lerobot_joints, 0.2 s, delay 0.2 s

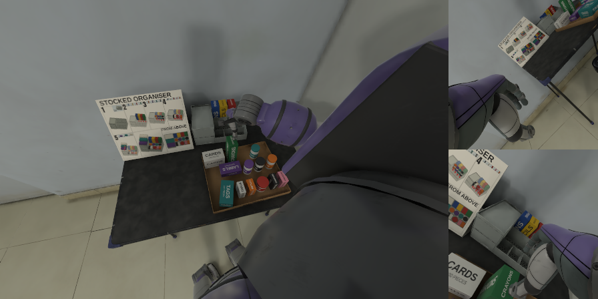R joints 14 53 -19 119 20 -77 58, 410 -316 939, 1 0 -100, 93 -38 1, 46, tips 15 5 124, 15 89 125, 6 43 74, -10 40 66. L joints -32 20 52 104 90 -68 -86, 176 455 881, 27 3 -96, -81 54 -21, 40, tips 15 -19 124, 24 -74 125, 6 -75 125, -10 -40 66. Torso joints 532. Base. Head -35 55. Camera 72 -41 1416, 47 -33 -82, -57 -82 0
{"right_j1.pos": 14.1, "right_j2.pos": 52.7, "right_j3.pos": -19.3, "right_j4.pos": 119.3, "right_j5.pos": 19.9, "right_j6.pos": -77.0, "right_j7.pos": 58.3, "right_grip.pos": 48, "right_thumb_x.pos": 14.7, "right_thumb_y.pos": 5.3, "right_thumb_z.pos": 124.1, "right_index_x.pos": 14.7, "right_index_y.pos": 88.7, "right_index_z.pos": 125.4, "right_middle_x.pos": 6.3, "right_middle_y.pos": 43.5, "right_middle_z.pos": 74.3, "right_ring_x.pos": -10.2, "right_ring_y.pos": 40.0, "right_ring_z.pos": 65.7, "left_j1.pos": -32.1, "left_j2.pos": 20.1, "left_j3.pos": 51.8, "left_j4.pos": 104.1, "left_j5.pos": 89.8, "left_j6.pos": -68.0, "left_j7.pos": -85.7, "left_grip.pos": 42, "left_thumb_x.pos": 15.3, "left_thumb_y.pos": -19.4, "left_thumb_z.pos": 124.0, "left_index_x.pos": 23.9, "left_index_y.pos": -74.4, "left_index_z.pos": 125.0, "left_middle_x.pos": 6.2, "left_middle_y.pos": -74.9, "left_middle_z.pos": 125.0, "left_ring_x.pos": -10.0, "left_ring_y.pos": -40.1, "left_ring_z.pos": 66.1, "t1.pos": 531.7, "forward.pos": 0.0, "left.pos": 0.0, "turn_left.pos": 0.0, "pan.pos": -34.9, "tilt.pos": 55.1}

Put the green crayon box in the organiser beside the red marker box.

{"right_j1.pos": 10.7, "right_j2.pos": 53.1, "right_j3.pos": -19.1, "right_j4.pos": 124.4, "right_j5.pos": 18.3, "right_j6.pos": -79.1, "right_j7.pos": 60.6, "right_grip.pos": 48, "right_thumb_x.pos": 14.6, "right_thumb_y.pos": 5.2, "right_thumb_z.pos": 124.1, "right_index_x.pos": 14.7, "right_index_y.pos": 88.8, "right_index_z.pos": 125.4, "right_middle_x.pos": 6.3, "right_middle_y.pos": 44.0, "right_middle_z.pos": 74.3, "right_ring_x.pos": -10.2, "right_ring_y.pos": 40.1, "right_ring_z.pos": 65.6, "left_j1.pos": -32.2, "left_j2.pos": 20.1, "left_j3.pos": 51.8, "left_j4.pos": 104.1, "left_j5.pos": 89.8, "left_j6.pos": -68.0, "left_j7.pos": -85.6, "left_grip.pos": 42, "left_thumb_x.pos": 15.2, "left_thumb_y.pos": -19.5, "left_thumb_z.pos": 124.0, "left_index_x.pos": 23.9, "left_index_y.pos": -74.3, "left_index_z.pos": 124.9, "left_middle_x.pos": 6.2, "left_middle_y.pos": -75.2, "left_middle_z.pos": 125.0, "left_ring_x.pos": -10.0, "left_ring_y.pos": -40.0, "left_ring_z.pos": 66.2, "t1.pos": 531.7, "forward.pos": -0.2, "left.pos": 0.0, "turn_left.pos": 0.0, "pan.pos": -34.9, "tilt.pos": 55.0}
